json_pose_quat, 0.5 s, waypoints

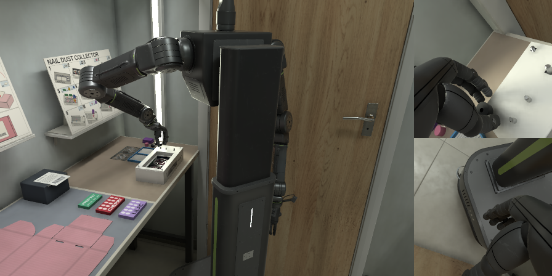R 0 -291 511, 28 -49 -82, -41 71 -57, 81, tips 13 -10 103, 18 89 104, 3 90 105, -11 90 102, -24 88 86. L 422 108 836, -2 0 -100, -48 88 1, 23, tips 13 -22 105, 20 -58 105, 6 -58 105, -8 -35 51, -18 -34 45. Base. Camera -882 588 1400, 81 -46 -36, -48 -88 2
{"right": {"position": [0.000, -0.291, 0.511], "rotation": [0.078, -0.245, 0.923, -0.288], "gripper": 0.081, "thumb": [0.013, -0.010, 0.103], "index": [0.018, 0.089, 0.104], "middle": [0.003, 0.090, 0.105], "ring": [-0.011, 0.090, 0.102], "little": [-0.024, 0.088, 0.086]}, "left": {"position": [0.422, 0.108, 0.836], "rotation": [0.007, 0.247, -0.969, -0.002], "gripper": 0.023, "thumb": [0.013, -0.022, 0.105], "index": [0.020, -0.058, 0.105], "middle": [0.006, -0.058, 0.105], "ring": [-0.008, -0.035, 0.051], "little": [-0.018, -0.034, 0.045]}, "base": [0.000, 0.000, 0.000]}

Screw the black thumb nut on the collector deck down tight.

{"left": {"position": [0.427, 0.112, 0.837], "rotation": [-0.001, 0.710, -0.704, -0.002], "gripper": 0.024, "thumb": [0.013, -0.021, 0.105], "index": [0.020, -0.057, 0.105], "ring": [-0.008, -0.035, 0.054], "little": [-0.017, -0.032, 0.049]}}
